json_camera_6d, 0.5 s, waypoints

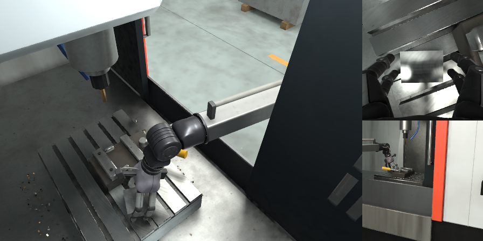R -135 233 801, -38 73 57, -31 -68 67, 103, tips 18 -60 147, 18 59 147, -18 59 147, -18 -59 147. Camera 765, 1 -70 -71
{"arm": {"position": [-0.135, 0.233, 0.801], "rotation": [-0.875, -0.078, -0.479, -0.307, -0.675, 0.671], "gripper": 0.103, "thumb": [0.018, -0.060, 0.147], "index": [0.018, 0.059, 0.147], "middle": [-0.018, 0.059, 0.147], "ring": [-0.018, -0.059, 0.147]}}

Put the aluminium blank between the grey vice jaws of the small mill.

{"arm": {"position": [-0.135, 0.238, 0.806], "rotation": [-0.874, -0.079, -0.479, -0.307, -0.675, 0.671], "gripper": 0.103, "thumb": [0.018, -0.059, 0.147], "index": [0.018, 0.059, 0.147], "middle": [-0.018, 0.060, 0.147], "ring": [-0.018, -0.060, 0.147]}}
